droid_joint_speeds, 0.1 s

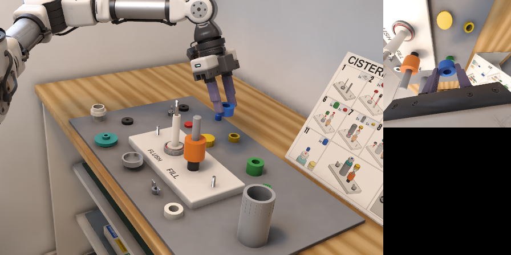R joints -58 98 83 101 68 74 33, 765 -28 149, 11 -41 -91, 97 25 0, 39. Torso joints 597. Base. Camera 161 -782 595, 50 73 -47, 84 -53 7

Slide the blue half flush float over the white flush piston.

[-0.48, 0.12, -0.33, 0.46, -0.25, 0.16, -0.10, 0.70, 0.000, 0.000, 0.000, 0.00]
